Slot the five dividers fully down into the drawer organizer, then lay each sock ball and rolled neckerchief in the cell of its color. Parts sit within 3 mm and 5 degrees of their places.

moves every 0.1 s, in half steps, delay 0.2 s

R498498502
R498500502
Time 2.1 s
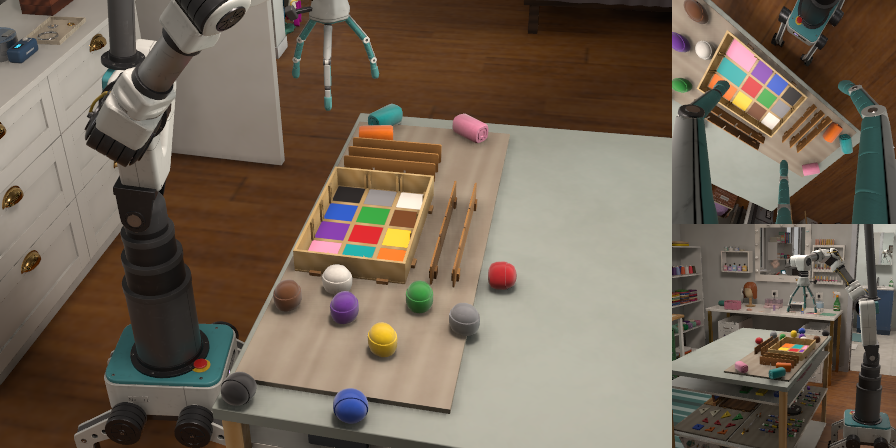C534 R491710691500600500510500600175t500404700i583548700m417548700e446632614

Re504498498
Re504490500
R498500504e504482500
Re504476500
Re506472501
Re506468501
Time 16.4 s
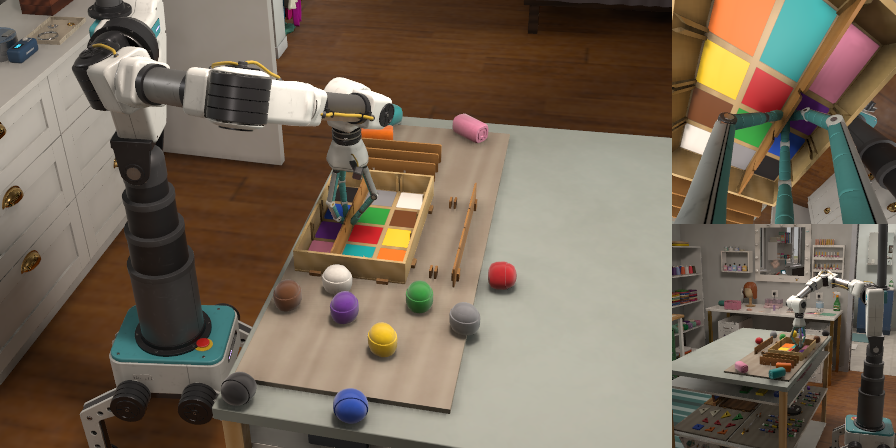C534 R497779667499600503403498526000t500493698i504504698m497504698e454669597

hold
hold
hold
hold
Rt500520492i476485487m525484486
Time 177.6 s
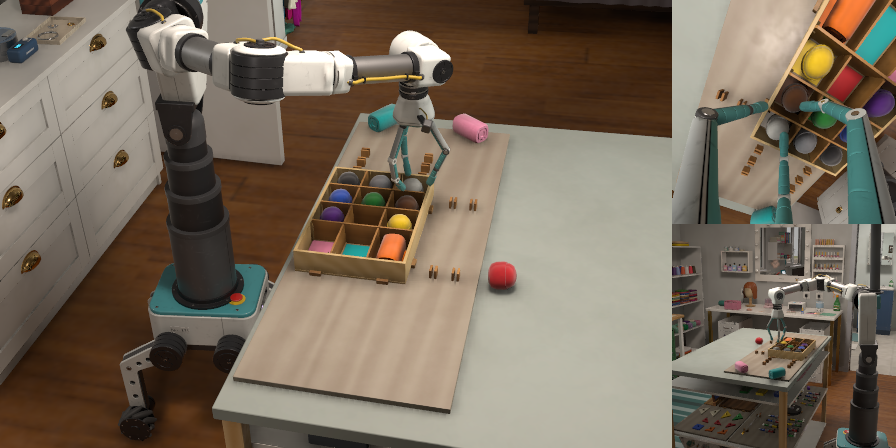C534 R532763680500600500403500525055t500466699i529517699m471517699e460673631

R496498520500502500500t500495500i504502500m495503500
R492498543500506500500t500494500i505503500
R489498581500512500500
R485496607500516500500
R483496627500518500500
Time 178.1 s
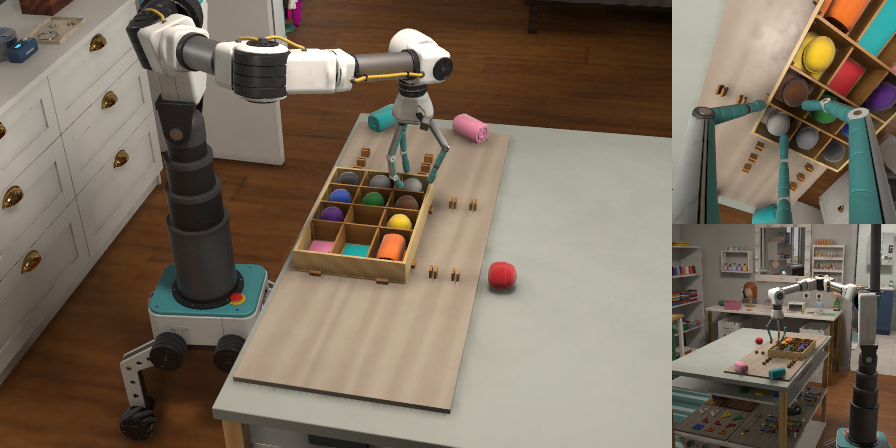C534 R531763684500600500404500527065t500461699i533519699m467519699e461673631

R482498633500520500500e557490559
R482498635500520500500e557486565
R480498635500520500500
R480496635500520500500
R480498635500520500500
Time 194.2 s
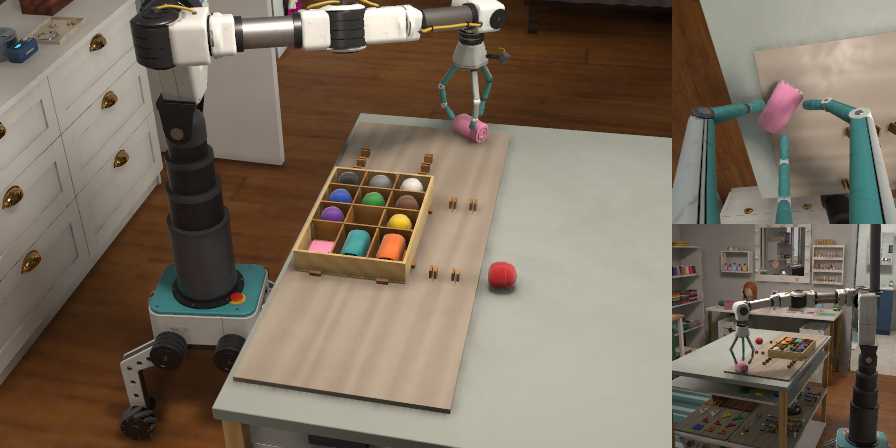C534 R571774766500600500422500438066t500461699i534520699m466520699e497690717

hold
hold
hold
Rt500510501i492495502m508495502
hold
Rt500510501i491494501m509495501
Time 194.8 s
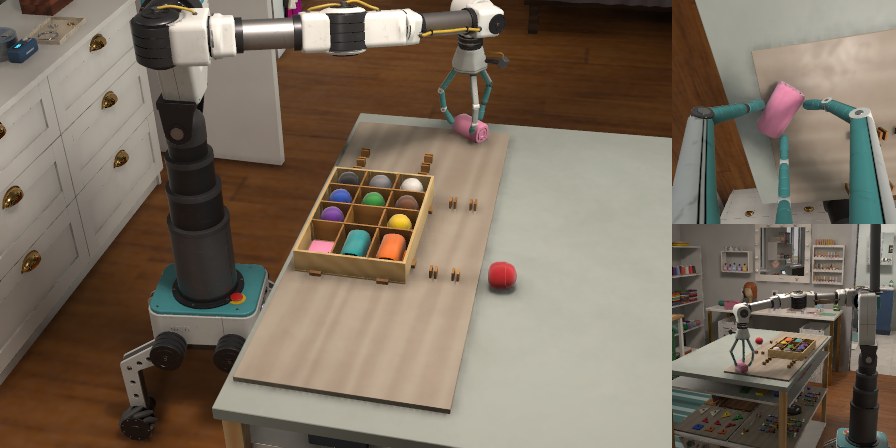C534 R571776766500600500421501439067t500460699i534520699m466520699e497691716

Rt500512499i489492499m511493499
Rt500512499i489492499m511492499
Ri491492499m507492499
Ri494493499m504493500
Ri496493499m502494500
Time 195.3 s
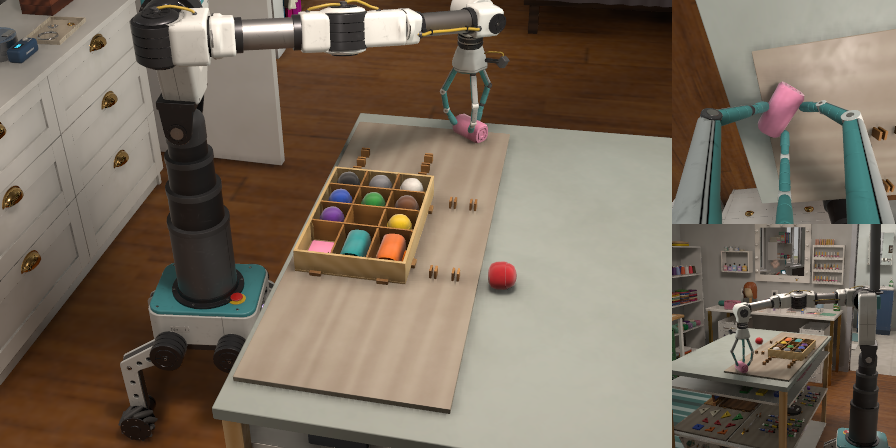C534 R571776766501600501421501439052t500468701i527517702m473517702e497691716

Ri498493499m501494500
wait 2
R496498502
R496494502
R498490502
R498484502
R498468502
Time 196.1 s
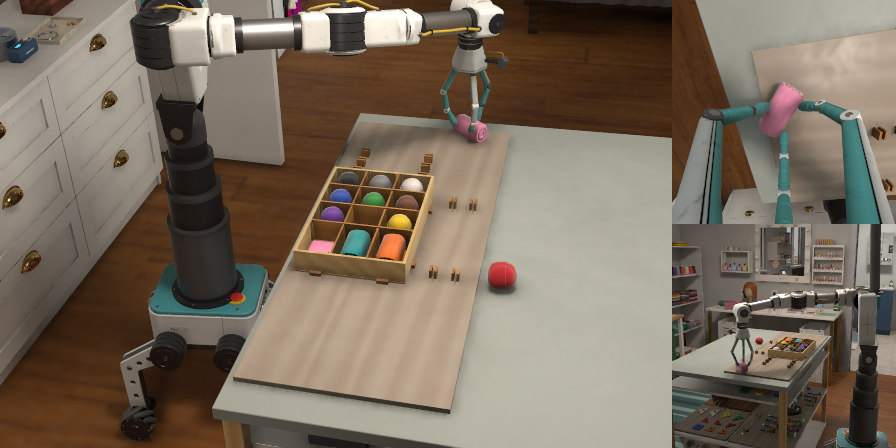C534 R571776766500600500421501439051t500469701i528516702m472516702e497691716

R496448500
R489420489498502500500
R476402476498504500500
R454416446500512500500e501430400
R435444418500518500500
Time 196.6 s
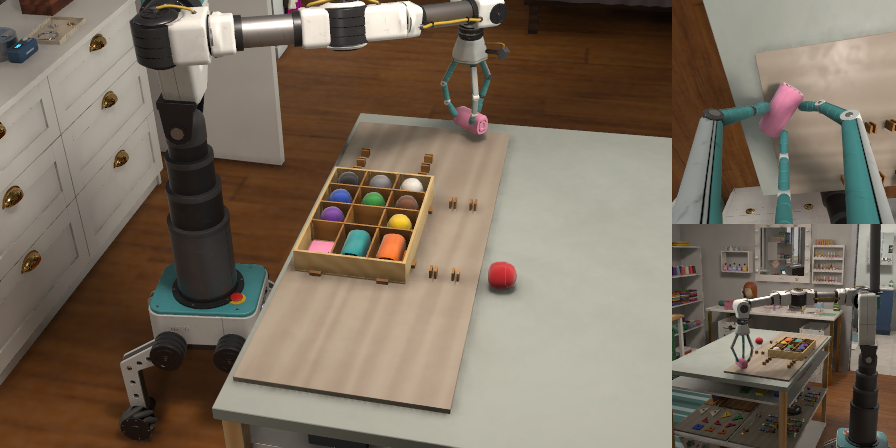C534 R571768766500600500421500439050t500470701i528516702m472516702e497686715

R419474395500522502500
R413490390502524502500
R411496390502524502500
R413498392500524502500
R413498392500524502500
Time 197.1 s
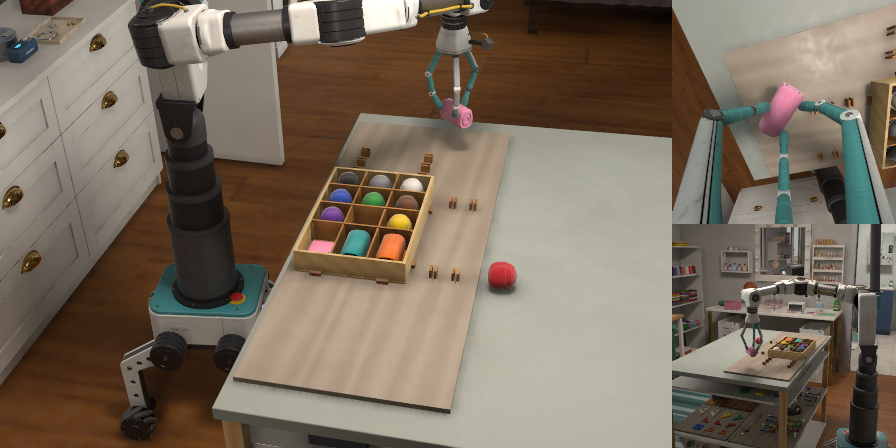C534 R558757749501600500414501449050t500470701i528516702m472516702e494673686

R415498392500524502500
R415498390500524502500e434486382
R413496392500524502500
R413496392500524504500
R413498392500524502500
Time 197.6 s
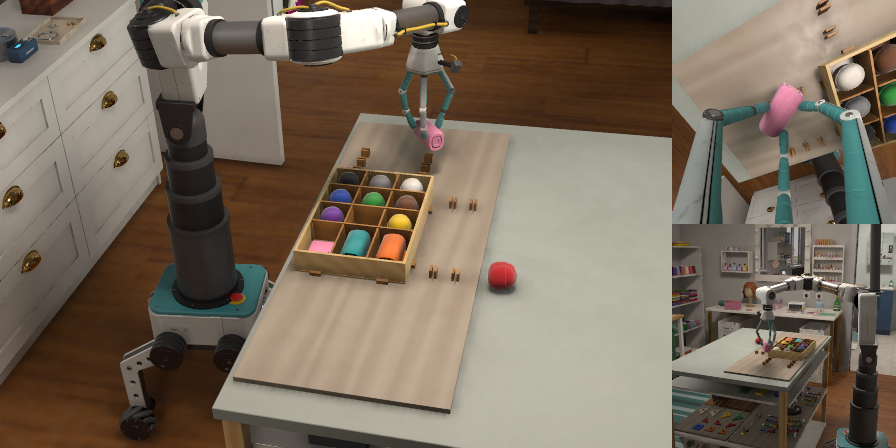C534 R542757727501600500407501464050t500470701i528516702m472516702e482669657

R415498390500524502500
R415498390498524502500
R415496392498524502500e395504411
R415498392498524502500
R415498392500524502500
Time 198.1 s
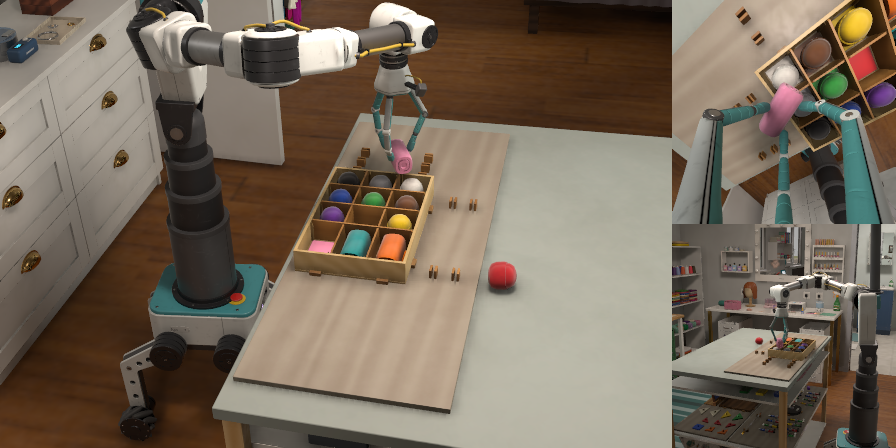C534 R524757703501600501402501481050t500470701i528516702m472516702e463669634

R415498392500524502500
R415498390500524502500
R413498392500524502500
R415498392500524502500
R415498392498524500500
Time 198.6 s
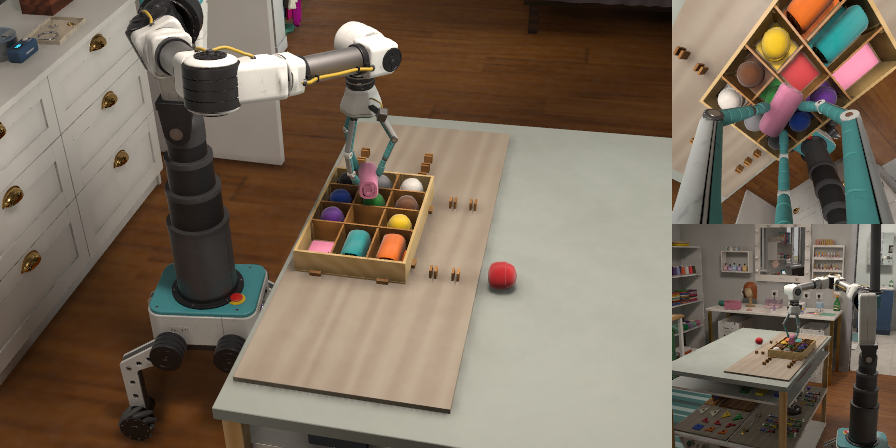C534 R506757679501600500400501499050t500470701i528516702m472516702e437673617

R415500392498524502500
R419502397498522502500
R433508416500518502500
R453514442498514500500
R473512470
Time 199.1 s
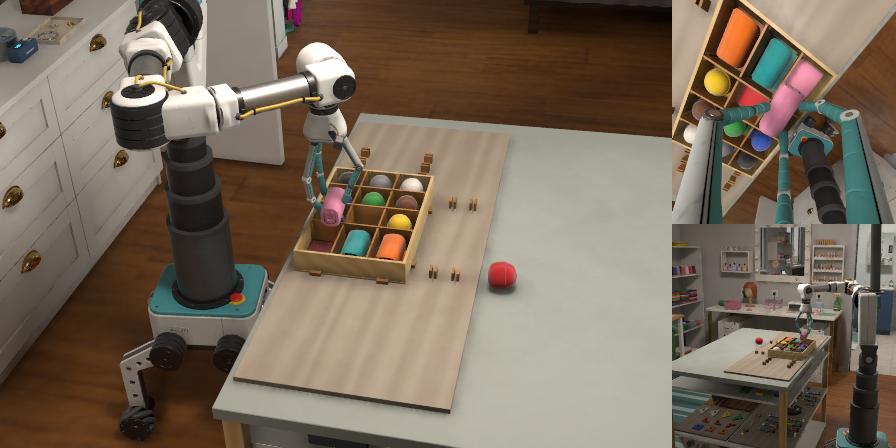C534 R486757653500600500402500519050t500470701i528516702m472516702e408683609

hold
hold
hold
hold
hold
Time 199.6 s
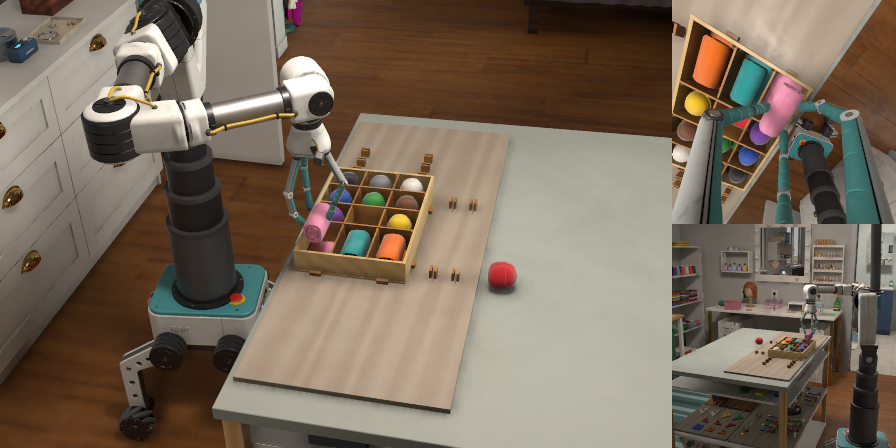C534 R479759645500600500403500525050t500470701i528516702m472516702e398687609

hold
R500498504
hold
hold
R500496502
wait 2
R500512502
R500530504
R498550504
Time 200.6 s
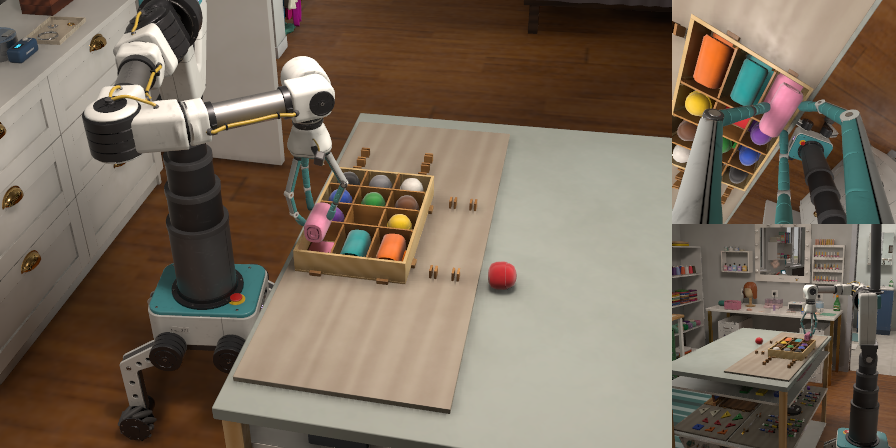C534 R480759645500600500403500525050t500470701i528516702m472516702e398687609

R498558502
R498556502
R500548502502500500500
R500532504
hold
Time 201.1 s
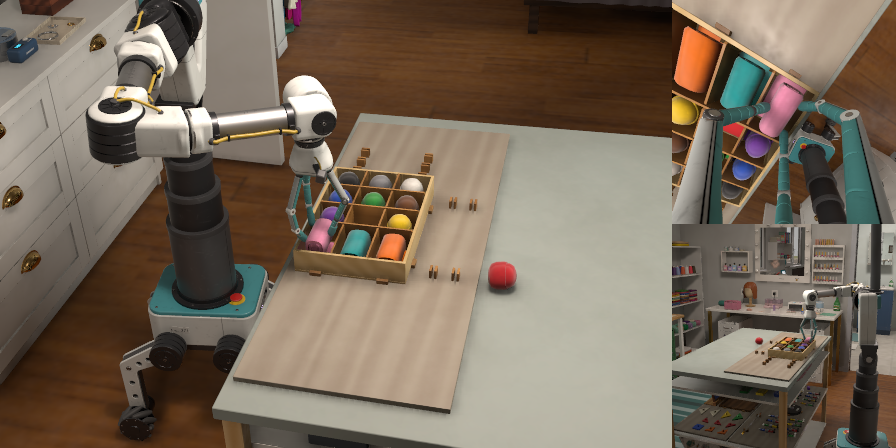C534 R480770645500600500403500525050t500470701i528516702m472516702e399688609

R498502502
hold
hold
hold
Rt500504500i499497500m501498500
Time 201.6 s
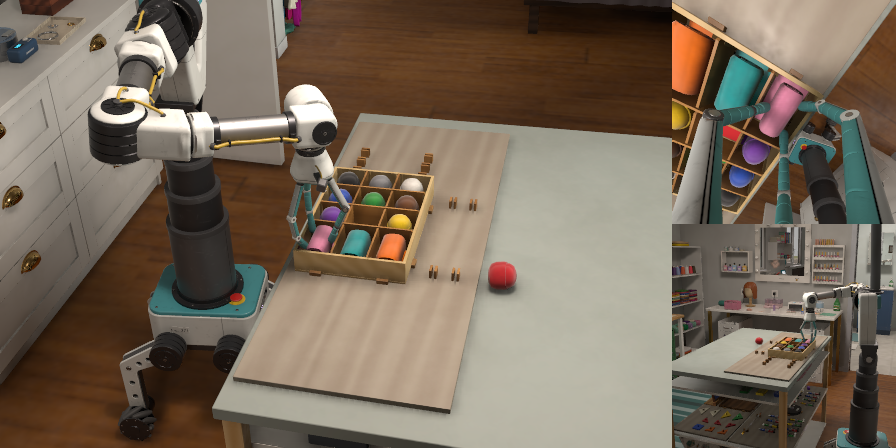C534 R480774645500600501403500525050t500470701i528516702m472516702e399688609

Rt500501500i500500501m500500501
Rt500499500i501500500m499500500
Rt500498499i502501499m498501499
Rt500498499m497501499
Rt500498500i503501500m497501500
Rt500496500i504502499m496502499
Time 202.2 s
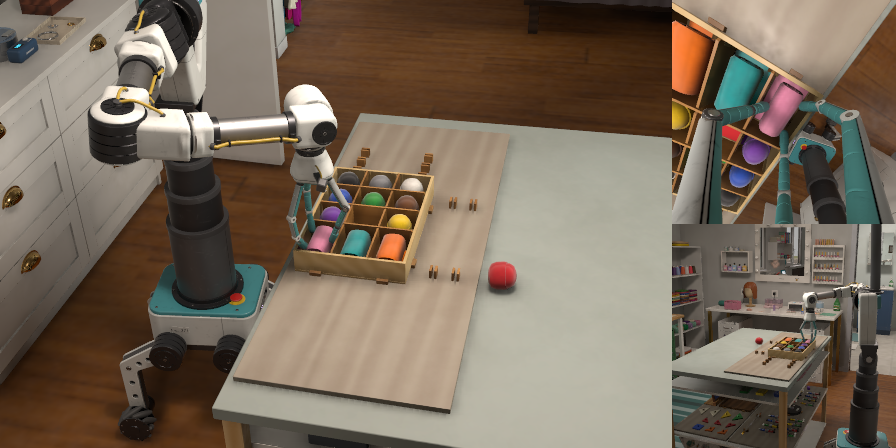C534 R480774645500600501403500525053t500468702i528517703m472517703e399688609

Rt500498499i501501498m499501498
Ri499500498m501500498
Rt500500499i498499499m502499499
R498486502t500500499m502499499
R498468502
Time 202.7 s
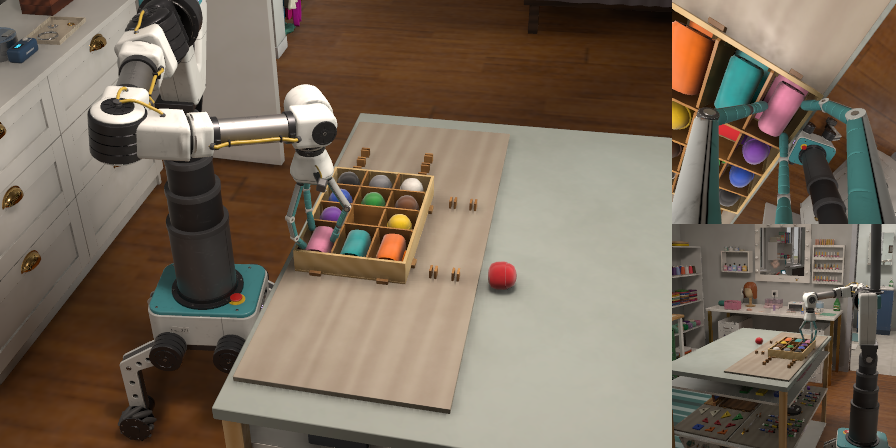C534 R480774645500600501403500525059t500465700i531518700m469518700e399688609

R500450504
R500440504
R498448504
R498466502
hold
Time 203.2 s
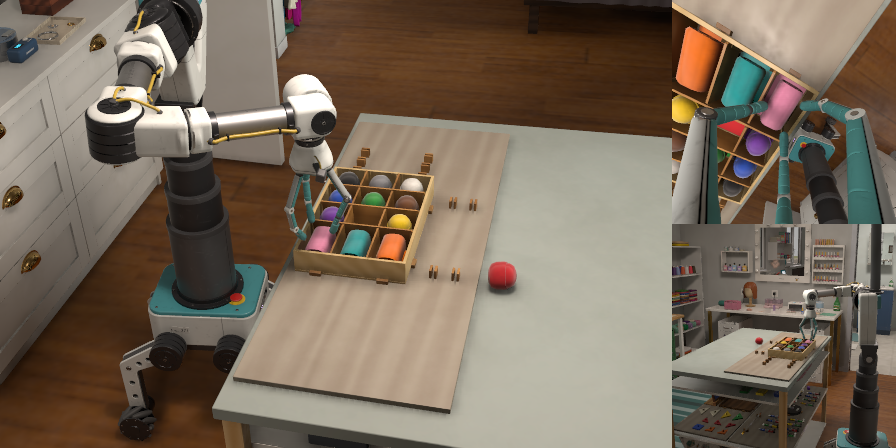C534 R480767645500600501403500525056t500465699i530517700m471517700e399688609

hold
hold
hold
hold
R498496504e496510500
Re496516500
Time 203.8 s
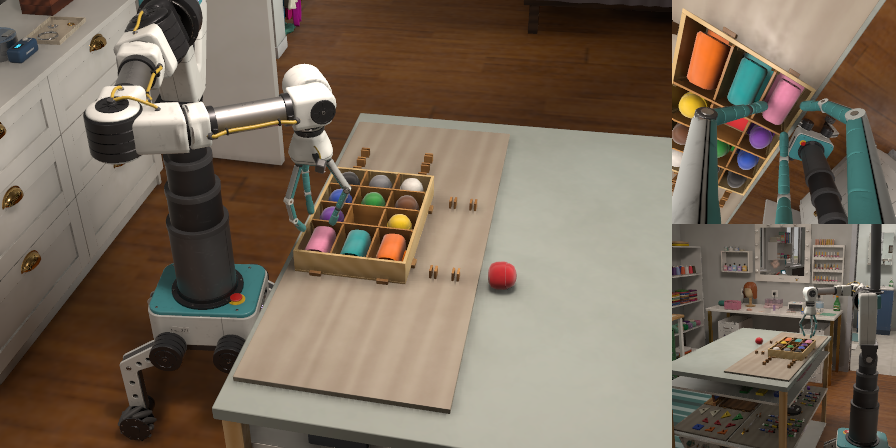C534 R480763645500600501403500525056t500465699i530517700m471517700e398687609

Re496524500
Re496530500
Re496536500
Re496542500
Re498546500
